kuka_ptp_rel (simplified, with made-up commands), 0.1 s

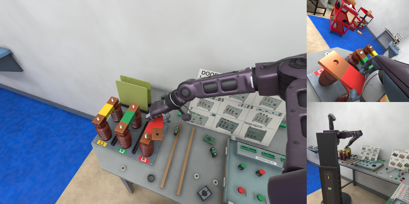R joints 97 43 -126 103 114 -25 -39, 462 -83 202, 0 0 -100, 21 98 0, 22, tips 14 15 91, 14 63 92, 5 38 52, -9 36 47, -18 35 43. Torso joints 816. Base. Head -9 49. Camera 129 -15 714, 65 -10 -75, -15 -99 0

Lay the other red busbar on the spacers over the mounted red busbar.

PTP_REL {A1 1.61, A2 -1.52, A3 -1.16, A4 0.61, A5 -6.47, A6 1.58, A7 11.11}
GRIP(7.0)
